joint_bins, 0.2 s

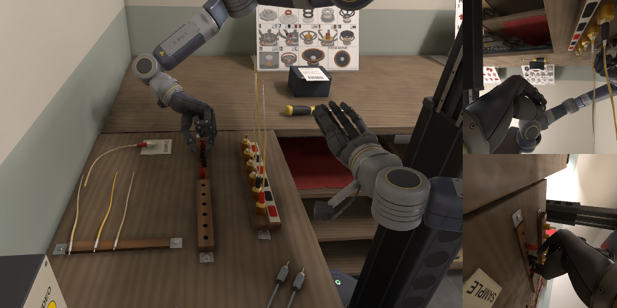R joints 39 77 -122 54 -32 95 -18, 417 -171 36, -2 79 -61, -100 -3 0, 9, tips 15 29 125, 15 63 125, 6 44 75, -10 40 67, -21 39 59. L joints -42 -46 20 127 106 -65 119, 202 -13 196, 34 -82 46, 48 57 66, 0, tips 15 -41 123, 22 -51 126, 4 -50 125, -12 -51 122, -27 -53 109. Torso joints 628. Base. Camera 466 542 493, -14 -82 -56, -99 15 3

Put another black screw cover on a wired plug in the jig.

126 125 128 126 127 126 127 25 128 128 128 128 128 128 128 128 128 128 128 128 128 128 128 128 128 128 128 128 128 128 0 128 128 128 128 128 128 128 128 128 128 128 128 128 128 128 128 128 128 128
